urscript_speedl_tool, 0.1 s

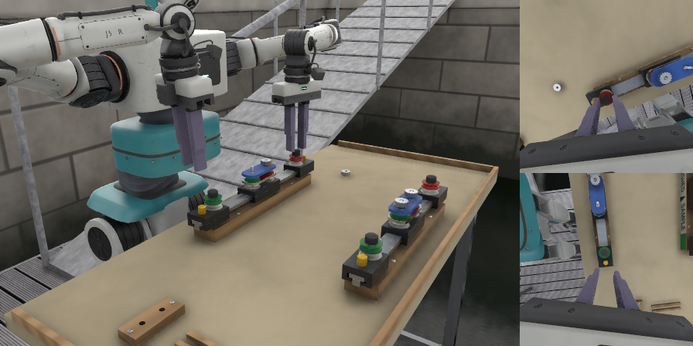R -132 284 845, 7 100 6, 63 0 -77, 34. L 91 348 1157, 0 100 0, -77 0 -63, 30. Base. Camera 463, 0 34 94, 100 1 0

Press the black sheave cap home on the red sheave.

speedl(in_tool([0.000, 0.000, 0.000, 0.00, 0.00, 0.00]), a=5) # right
rq_move(188) # right
speedl(in_tool([-0.001, 0.005, 0.036, 0.00, 0.00, 0.00]), a=5) # left
rq_move(196) # left
set_base([0.000, 0.000, 0.00])
